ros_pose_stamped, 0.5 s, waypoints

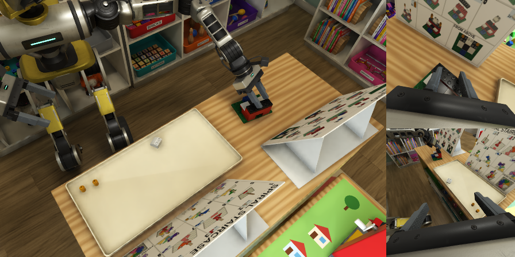R 362 -43 238, 31 76 -57, 95 -25 19, 110. L 498 614 90, 62 36 -70, 50 -87 0, 41. Camera 973 78 902, -48 27 -83, 44 90 4
right_pose: {position: {x: 0.3624, y: -0.0429, z: 0.2382}, orientation: {x: -0.675, y: -0.576, z: -0.410, w: 0.211}}
right_gripper: {position: 0.1100}
left_pose: {position: {x: 0.4980, y: 0.6141, z: 0.0902}, orientation: {x: -0.891, y: -0.239, z: -0.373, w: 0.101}}
left_gripper: {position: 0.0406}

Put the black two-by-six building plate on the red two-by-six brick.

left_pose: {position: {x: 0.4947, y: 0.6126, z: 0.0841}, orientation: {x: -0.923, y: 0.005, z: -0.385, w: -0.001}}
